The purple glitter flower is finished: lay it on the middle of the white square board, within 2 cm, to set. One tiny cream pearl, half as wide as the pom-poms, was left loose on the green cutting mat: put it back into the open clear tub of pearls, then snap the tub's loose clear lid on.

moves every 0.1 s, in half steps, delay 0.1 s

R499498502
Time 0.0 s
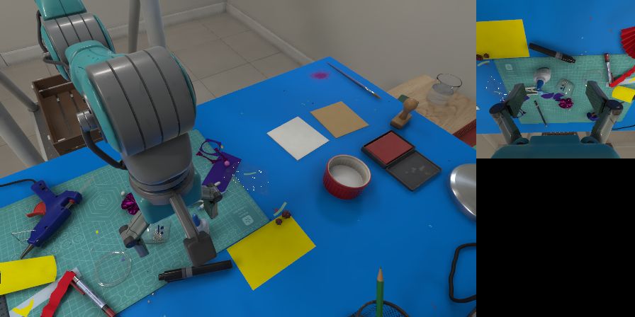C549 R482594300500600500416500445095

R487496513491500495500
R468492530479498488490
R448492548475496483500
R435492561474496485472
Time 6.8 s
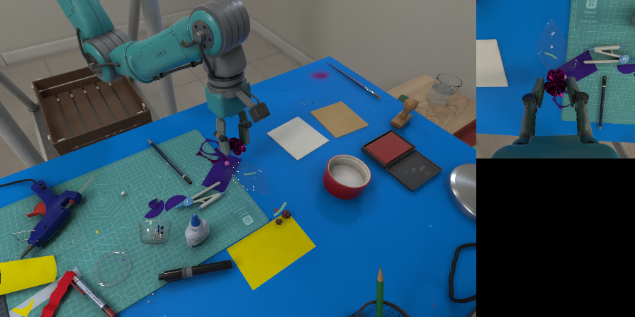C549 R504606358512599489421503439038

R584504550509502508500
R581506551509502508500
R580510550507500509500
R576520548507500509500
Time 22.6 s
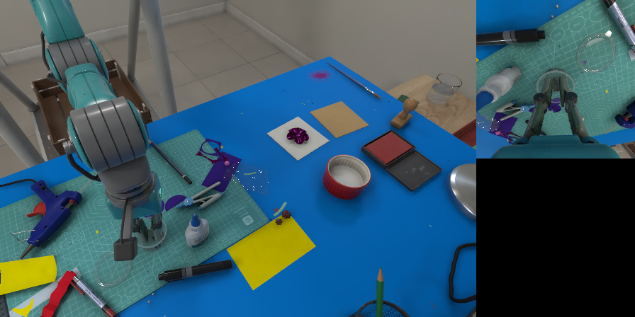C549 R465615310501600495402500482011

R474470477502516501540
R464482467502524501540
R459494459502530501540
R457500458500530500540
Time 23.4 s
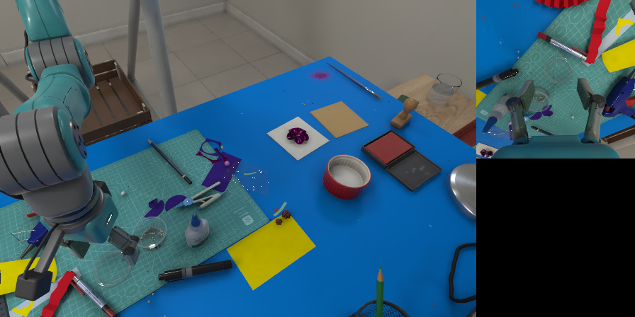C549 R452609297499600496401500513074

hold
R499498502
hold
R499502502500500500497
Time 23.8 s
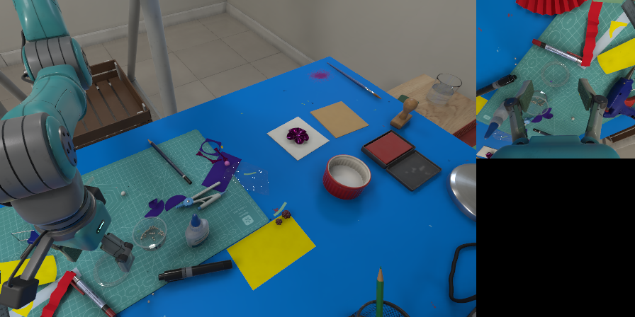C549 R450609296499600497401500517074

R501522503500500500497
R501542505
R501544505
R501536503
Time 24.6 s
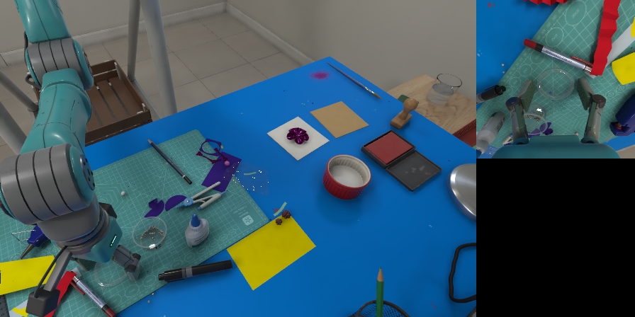C549 R451621296499600497401500517071

R499500502500500500490
R499500502500500500490
R499498502500500500490
hold
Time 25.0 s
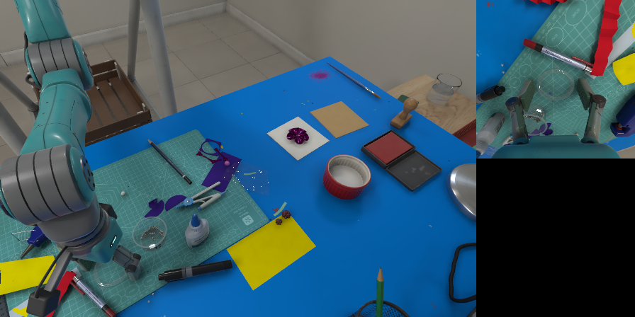C549 R451621296499600497401500517071

R499504502500500500490
hold
hold
hold
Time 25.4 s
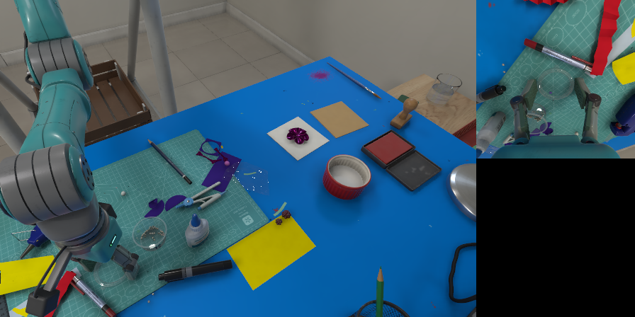C549 R451621296500600497401500517063

hold
hold
R499478502
R500454504
R514442515
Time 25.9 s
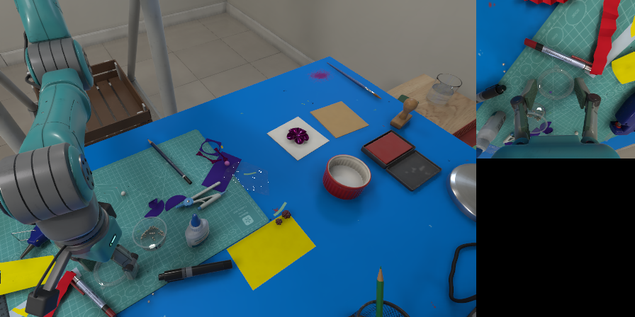C549 R451619296500600497401500517062

R529446529
R545466546
R556488555
R548500548
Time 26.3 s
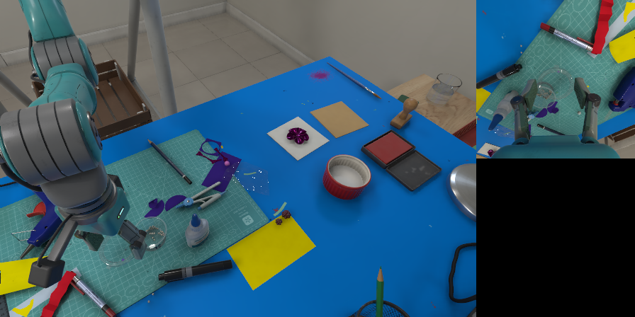C549 R457609302500600496401500517062

R533504534
R516502519
hold
R499498502
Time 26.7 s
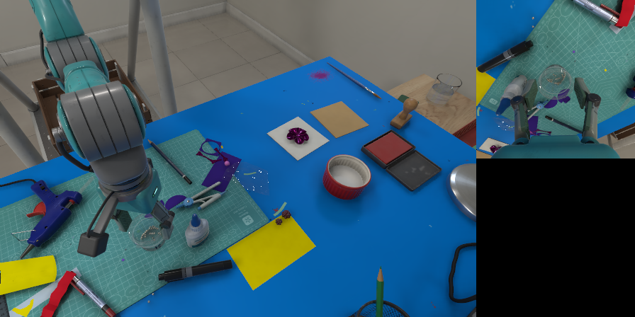C549 R465610310499600497401500517062

hold
R499500502
R499506502
R499514502
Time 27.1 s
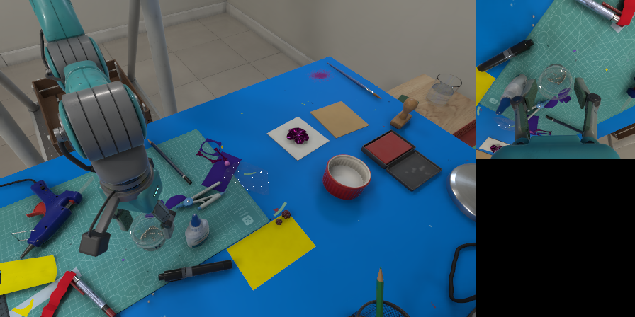C549 R465610310499600497401500517062

R499514502
R499510502
R499510502
R499512502
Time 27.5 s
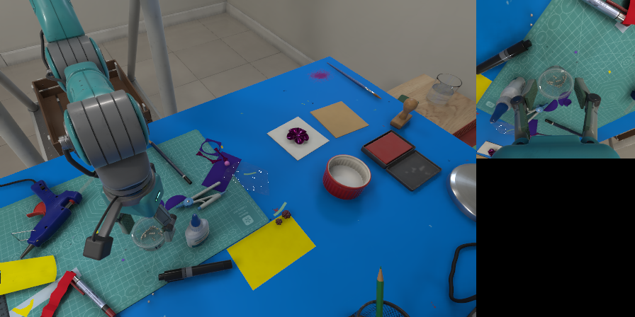C549 R465613310499600497401500517062

R499512502
R499514502
R498514503
hold
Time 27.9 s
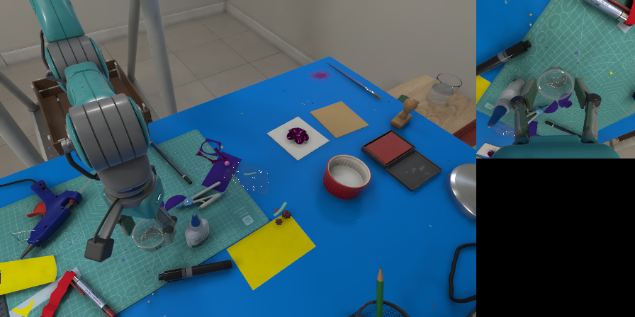C549 R465614310499600497402500517063

R498512503500498500500
hold
R499506502
R499496502
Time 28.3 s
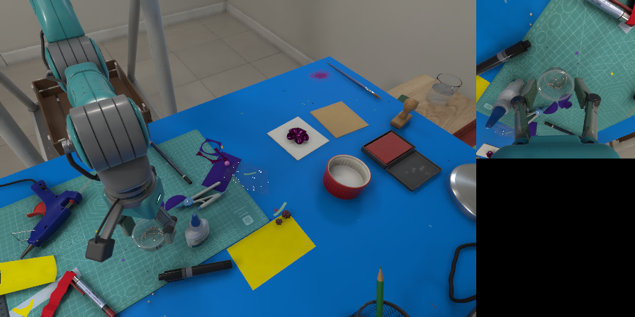C549 R465615310500600496401500517062

R498486503
R497484501
hold
R499496502
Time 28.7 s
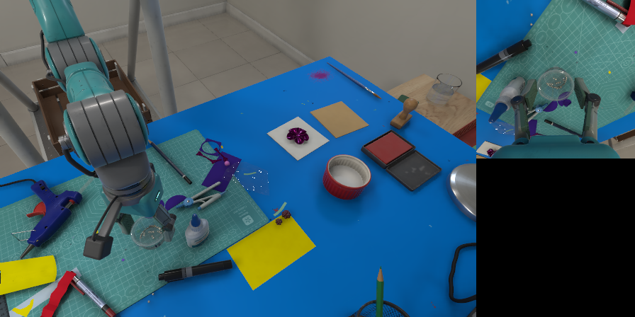C549 R465613310500600497401500516062

hold
hold
R499504502
R499510502
R500508500
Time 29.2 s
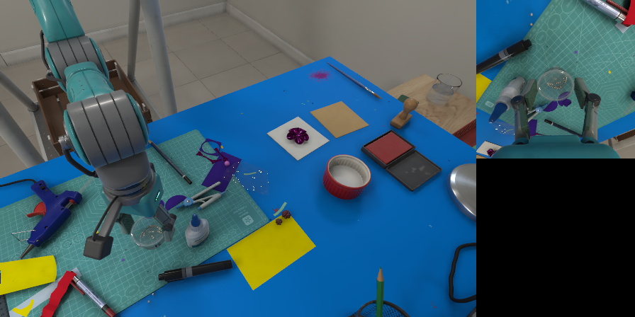C549 R465614310499600497401500516062

R500500500
hold
hold
R499498502500500500514
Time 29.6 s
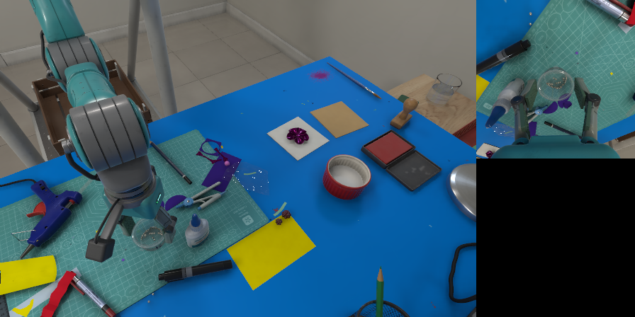C549 R465615310499600497401500516062

hold
hold
hold
hold
hold
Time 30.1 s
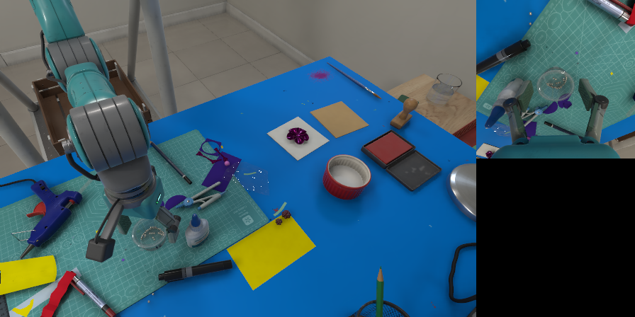C549 R465615310499600497401500516076

R499486502
R499466502
R496450502495500497500
R493442508485500491500
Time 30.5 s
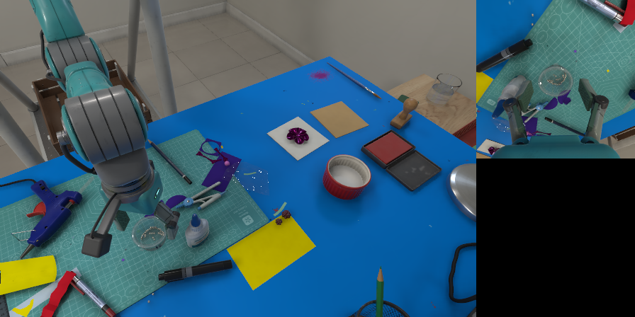C549 R465610310500600496401501516076

R492446514481500489500
R491456515483500490500
R492466514486500492500
R494474510490500494500
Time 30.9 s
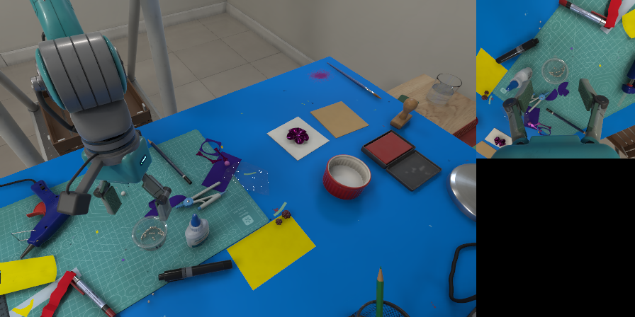C549 R463599313508598483402510516076

R495484509493500496500
hold
hold
hold
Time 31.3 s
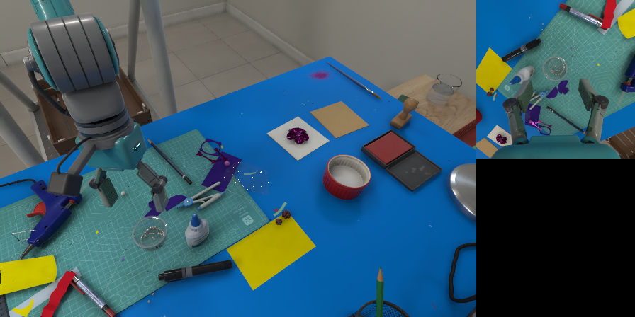C549 R463597314510597479402513515076

hold
hold
hold
hold
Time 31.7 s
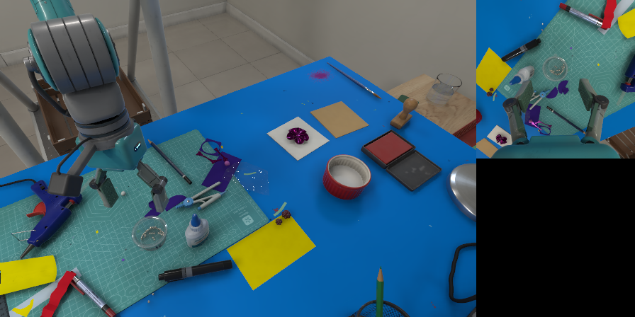C549 R463597314510597479402513515076

hold
hold
hold
hold
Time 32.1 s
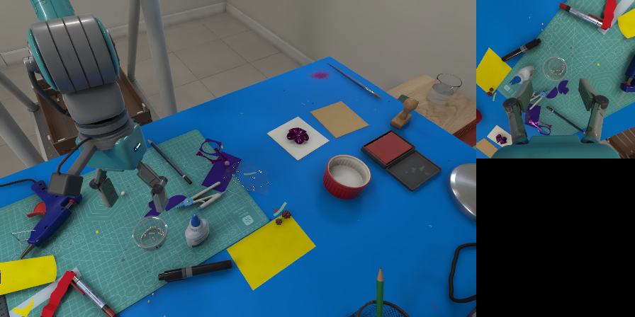C549 R463597314510597479402513515076

done
